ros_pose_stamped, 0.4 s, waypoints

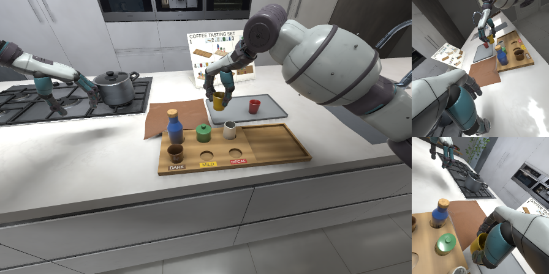R 756 -46 1075, 1 0 -100, 72 70 1, 38, tips 22 27 153, 30 83 154, 5 89 154. L 697 424 1079, 0 0 -100, -58 82 0, 64, tips 22 -16 153, 30 -101 154, 6 -100 154. Base. Head 0 42. Camera 231 0 1361, 74 0 -67, 0 -100 0
right_pose: {position: {x: 0.7561, y: -0.0460, z: 1.0754}, orientation: {x: 0.390, y: 0.921, z: 0.001, w: 0.007}}
right_gripper: {position: 0.0382}
right_thumb: {thumb_x: 0.0218, thumb_y: 0.0274, thumb_z: 0.1531}
right_index: {index_x: 0.0303, index_y: 0.0834, index_z: 0.1542}
right_middle: {middle_x: 0.0052, middle_y: 0.0886, middle_z: 0.1544}
left_pose: {position: {x: 0.6974, y: 0.4240, z: 1.0793}, orientation: {x: -0.303, y: 0.953, z: 0.000, w: 0.001}}
left_gripper: {position: 0.0644}
left_thumb: {thumb_x: 0.0216, thumb_y: -0.0157, thumb_z: 0.1530}
left_index: {index_x: 0.0298, index_y: -0.1007, index_z: 0.1543}
left_middle: {middle_x: 0.0062, middle_y: -0.1001, middle_z: 0.1542}
base: {forward: 0.0000, left: 0.0000, turn_left: 0.000}
head: {pan: -0.002, tilt: 0.732}

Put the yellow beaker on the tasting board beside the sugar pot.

right_pose: {position: {x: 0.6354, y: -0.0106, z: 1.0653}, orientation: {x: 0.350, y: 0.937, z: -0.001, w: -0.001}}
right_gripper: {position: 0.0235}
right_thumb: {thumb_x: 0.0227, thumb_y: 0.0509, thumb_z: 0.1472}
right_index: {index_x: 0.0297, index_y: 0.0702, index_z: 0.1505}
right_middle: {middle_x: 0.0062, middle_y: 0.0787, middle_z: 0.1515}
left_pose: {position: {x: 0.6974, y: 0.4241, z: 1.0793}, orientation: {x: -0.303, y: 0.953, z: 0.001, w: 0.001}}
left_gripper: {position: 0.0639}
left_thumb: {thumb_x: 0.0218, thumb_y: -0.0155, thumb_z: 0.1530}
left_index: {index_x: 0.0298, index_y: -0.1009, index_z: 0.1543}
left_middle: {middle_x: 0.0062, middle_y: -0.1000, middle_z: 0.1541}
base: {forward: 0.0000, left: -0.0001, turn_left: 0.000}
